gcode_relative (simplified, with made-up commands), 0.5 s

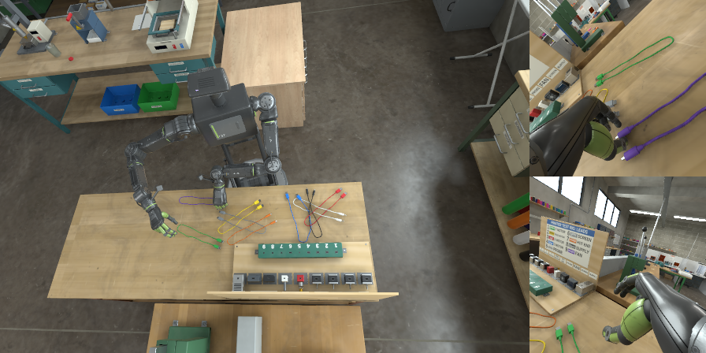R 501 -382 222, 42 46 -79, 88 0 47, 61, tips 15 8 124, 24 83 126, 6 86 125, -10 40 66, -21 39 60. L 356 -178 16, 1 0 -100, -94 34 -1, 9, tips 15 -29 124, 15 -64 125, 6 -43 75, -10 -40 66, -22 -39 59. Base. Camera 1019 145 1492, -46 -3 -89, 23 96 -15

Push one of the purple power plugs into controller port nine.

T1 G91 G1 X-0.3 Y0.0 Z0.1 A0.0 B0.0 C0.0 S28.3
T1 M100 (thumb) -0.1 11.8 0.0
T1 M100 (index) 0.0 -11.5 0.0
T1 M100 (middle) 0.0 -11.5 0.1
T2 G91 G1 X-1.0 Y0.3 Z-3.1 A0.0 B0.0 C0.0 S0.5
T2 M100 (thumb) 0.5 -8.3 -2.3
T2 M100 (index) 1.1 7.5 -2.0
T2 M100 (middle) 0.1 0.0 -2.6
T2 M100 (ring) 0.0 0.0 -1.8
T2 M100 (little) 0.3 -0.5 -1.6
